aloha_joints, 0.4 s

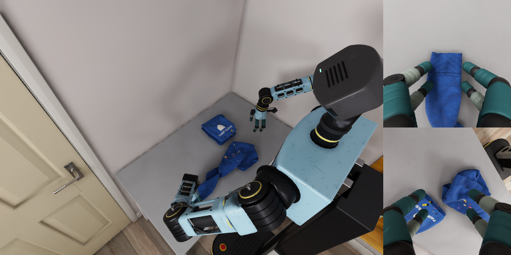R joints 62 76 -95 110 71 -62 -100, 378 -347 212, 0 0 -100, -76 65 0, 66, tips 19 -41 131, 19 41 131, -19 41 131, -19 -41 131. L joints 40 35 -93 76 -128 53 56, 378 192 27, 0 0 -100, 100 1 0, 46, tips 19 31 131, 19 -31 131, -19 -31 131, -19 31 131. Torso joints 940. Base. Camera 52 480 1146, 47 -44 -76, -70 -72 -2
[0.707, 0.615, -1.618, 1.332, -2.238, 0.919, 0.979, 0.41, 0.019, 0.031, 0.131, 0.019, -0.031, 0.131, -0.019, -0.031, 0.131, -0.019, 0.031, 0.131, 1.085, 1.322, -1.664, 1.923, 1.233, -1.087, -1.742, 0.59, 0.019, -0.041, 0.131, 0.019, 0.041, 0.131, -0.019, 0.041, 0.131, -0.019, -0.041, 0.131, 0.940, 0.000, 0.000, 0.000]

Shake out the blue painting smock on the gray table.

[0.704, 0.608, -1.618, 1.316, -2.235, 0.912, 0.972, 0.42, 0.019, 0.032, 0.131, 0.019, -0.031, 0.131, -0.019, -0.031, 0.131, -0.019, 0.031, 0.131, 1.085, 1.322, -1.664, 1.923, 1.233, -1.087, -1.742, 0.59, 0.019, -0.041, 0.131, 0.019, 0.042, 0.131, -0.019, 0.041, 0.131, -0.019, -0.041, 0.131, 0.940, 0.000, 0.000, 0.000]
